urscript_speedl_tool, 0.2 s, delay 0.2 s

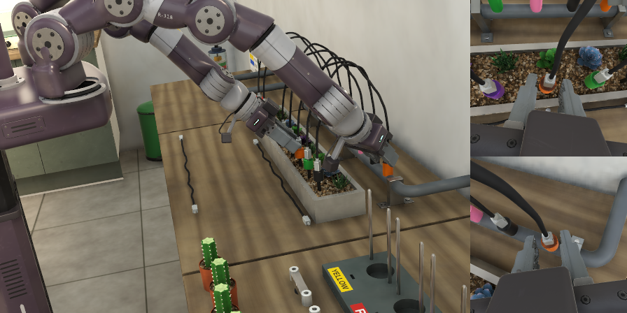R 262 489 1114, 53 72 45, 65 0 -76, 30. L 79 480 1232, 70 71 -5, -8 0 -100, 30. Base. Camera 589, -5 37 93, 99 12 0

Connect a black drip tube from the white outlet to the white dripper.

speedl(in_tool([-0.001, 0.001, -0.054, 0.00, 0.00, 0.00]), a=5) # right
rq_move(174) # right
speedl(in_tool([-0.003, -0.003, -0.052, 0.00, 0.00, 0.00]), a=5) # left
rq_move(174) # left
set_base([0.000, 0.000, 0.00])
